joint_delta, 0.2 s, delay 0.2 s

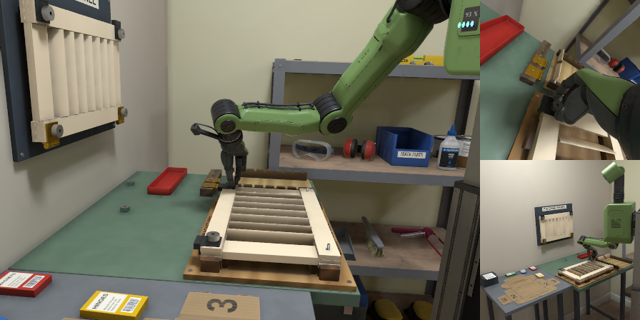R joints 12 33 80 -112 113, 383 -480 61, -2 3 -100, -60 -80 -1, 16, tips 9 28 124, 26 61 125, 4 57 123, -10 43 56. Torso joints 829. Base. Camera 745 459 364, -37 -90 -23, -93 37 4

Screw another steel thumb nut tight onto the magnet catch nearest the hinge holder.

R502500498502500517t507495501i498510501m502514502r500499505 B500500500
